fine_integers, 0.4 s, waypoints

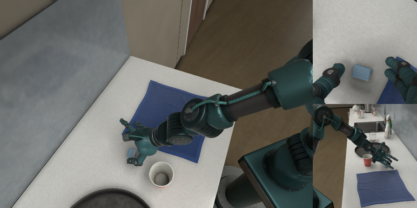R 605 -251 55, 62 -29 -73, -23 -96 18, 65, tips 0 -42 145, 35 102 129, 12 40 147, -12 41 147, -35 102 129. Camera 593 38 725, -18 -54 -82, -94 35 -2
60526,-25078,5538,27016,-2242,9991,6477,0,-4230,14453,3454,10232,12934,1152,4048,14686,-1152,4087,14682,-3454,10232,12934

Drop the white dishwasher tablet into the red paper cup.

60540,-25180,4669,26979,-2357,9971,5682,0,-3932,14456,3455,10233,12951,1152,3690,14688,-1151,3728,14684,-3454,10234,12951
